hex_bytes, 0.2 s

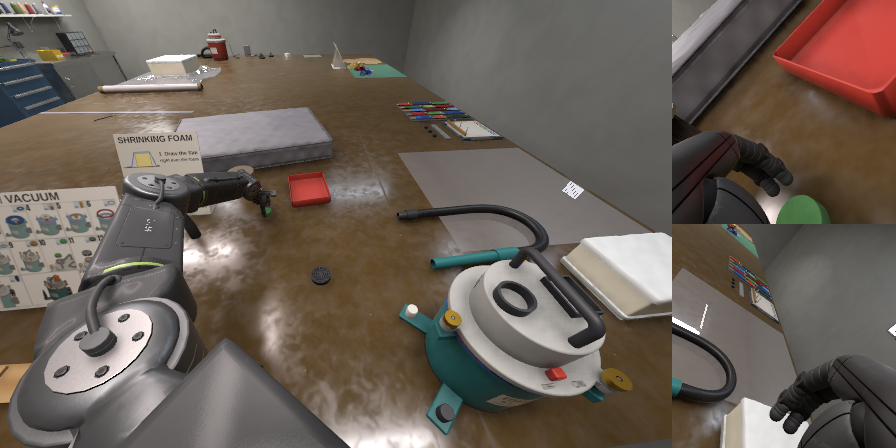R 562 216 140, 9 97 24, 35 -25 90, 32, tips 12 17 105, 20 62 105, 5 61 105, -8 34 55, -18 33 50. L -272 549 673, 0 100 0, 10 0 -100, 58, tips 13 -4 105, 20 -74 106, 5 -74 105, -9 -33 56, -18 -32 50. Base. Head 34 43. Camera 569, 0 68 73, 100 0 0

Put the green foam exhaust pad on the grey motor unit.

8008008008008008009958008008008008008008008008008008008008008008007FE80380B800800800495800800800800800800800800800800800800800800800800800800800800
